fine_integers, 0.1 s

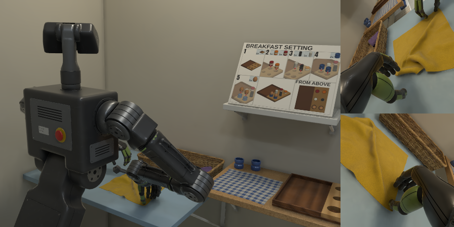R 345 -70 18, 11 3 -99, 98 18 11, 31, tips 15 24 124, 21 69 125, 4 70 125, -12 70 121, -28 72 109. L 493 217 68, 3 -10 -99, -27 96 -11, 45, tips 15 -17 124, 21 -77 125, 4 -77 125, -13 -77 121, -28 -79 109. Base. Camera -708 -872 707, 81 53 -23, 55 -83 2
34517,-6980,1782,19619,23686,1375,3072,1490,2363,12428,2089,6912,12545,412,6958,12500,-1236,6973,12132,-2791,7225,10891,49252,21733,6765,-4296,30906,-1655,4507,1495,-1688,12422,2091,-7717,12518,393,-7674,12536,-1267,-7733,12145,-2797,-7920,10926,0,0,0

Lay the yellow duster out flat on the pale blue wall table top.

34425,-6975,1483,19633,23676,1394,3302,1682,2100,12456,2119,6954,12502,414,6964,12497,-1238,6968,12135,-2784,7210,10890,49278,21736,6741,-4327,30912,-1623,4495,1503,-1629,12420,2094,-7785,12503,391,-7668,12540,-1264,-7701,12141,-2793,-7938,10924,5,1,2
